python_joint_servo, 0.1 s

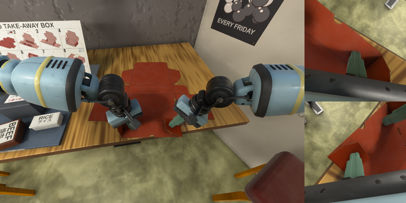R joints 133 41 -115 115 -79 41 -92, 466 -80 36, 0 51 -86, 41 78 47, 0. L joints 133 29 -114 111 -89 60 -75, 464 79 15, 1 -16 -99, -43 89 -15, 0. Torso joints 292. Base. Head 0 50. Camera 225 1 458, 64 0 -77, 0 -100 0
right.servo_j([2.315, 0.721, -2.011, 1.999, -1.374, 0.710, -1.604])
right.gripper.move(0.000)
left.servo_j([2.321, 0.505, -1.986, 1.939, -1.548, 1.049, -1.303])
left.gripper.move(0.000)
torso.move(0.292)
base.move(0.000, 0.000, 0.000)
head.move(0.000, 0.874)

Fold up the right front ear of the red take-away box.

right.servo_j([2.382, 0.800, -2.007, 2.028, -1.289, 0.763, -1.681])
left.servo_j([2.314, 0.504, -1.987, 1.935, -1.546, 1.043, -1.310])
torso.move(0.288)
